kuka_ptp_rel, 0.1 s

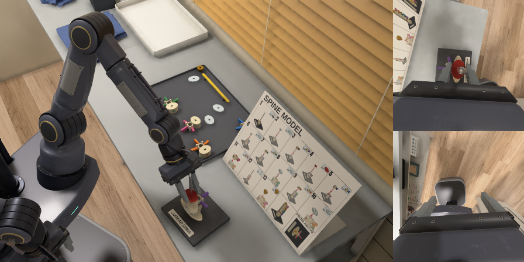R joints -20 8 3 104 -19 77 29, 370 -152 1042, 0 0 -100, 0 -100 0, 110. L joints 1 16 -7 114 -8 21 156, 498 246 927, 47 -16 -87, -33 -95 0, 34. Torso joints 467. Base. Camera 866 -298 1981, -35 55 -76, 85 53 -1

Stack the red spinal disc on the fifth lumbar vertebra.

L: PTP_REL {A1 0.56, A2 1.10, A3 0.09, A4 0.39, A5 0.32, A6 -1.54, A7 -0.58}
L: GRIP(28.4)
